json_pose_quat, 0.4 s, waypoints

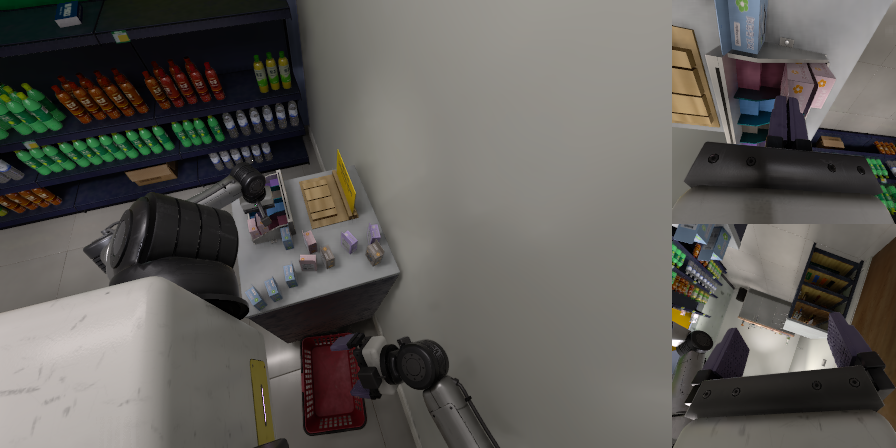R 210 72 241, -71 19 -68, 18 -88 -44, 94. L 67 586 143, 0 -1 -100, -100 -1 0, 1. Base. Head 74 60. Camera 178 64 895, 13 48 -87, 96 -27 0
{"right": {"position": [0.210, 0.072, 0.241], "rotation": [0.174, -0.899, -0.173, 0.363], "gripper": 0.094}, "left": {"position": [0.067, 0.586, 0.143], "rotation": [0.005, 0.710, -0.704, 0.004], "gripper": 0.001}, "base": [0.000, 0.000, 0.000], "head": [1.299, 1.052]}

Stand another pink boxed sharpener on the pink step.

{"left": {"position": [0.067, 0.586, 0.135], "rotation": [0.005, 0.713, -0.701, 0.004], "gripper": 0.022}}
